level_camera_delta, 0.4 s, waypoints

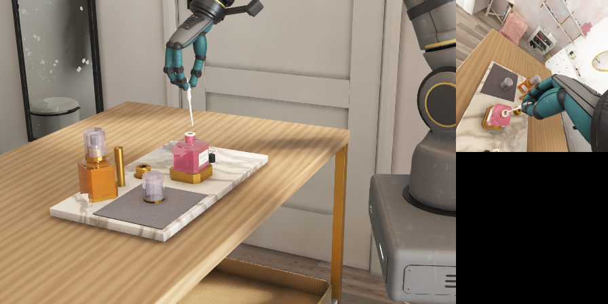R -74 287 1174, -1 100 0, -81 0 -59, 6, tips 13 30 104, 20 48 105, 6 48 105. Camera 1298, -1 33 94, 100 2 0

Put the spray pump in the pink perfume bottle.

R495507500500500500494t500505499i500498499m500498500
